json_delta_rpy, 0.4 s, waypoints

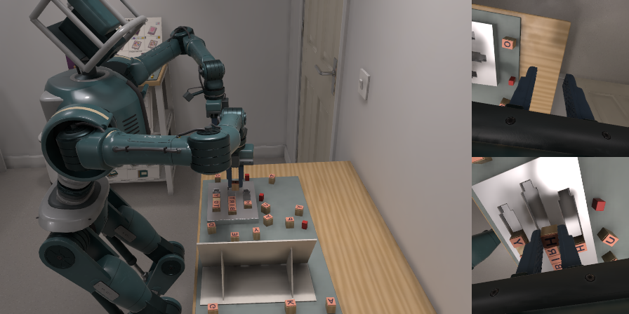R 405 -32 78, 0 0 -100, 99 -12 0, 21. L 353 175 153, 1 0 -100, 8 100 0, 36. Base. Camera 373 -1108 751, 3 88 -48, 100 -5 -3

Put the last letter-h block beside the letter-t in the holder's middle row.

{"right": {"position": {"x": -12.9, "y": -4.9, "z": -3.3}, "rotation": {"roll": 0.0, "pitch": 0.5, "yaw": 6.2}, "grip": 0.00}, "left": {"position": {"x": 0.2, "y": 0.1, "z": 0.1}}, "base": {"forward": -0.3, "left": -0.3, "turn_left": 0.0}}
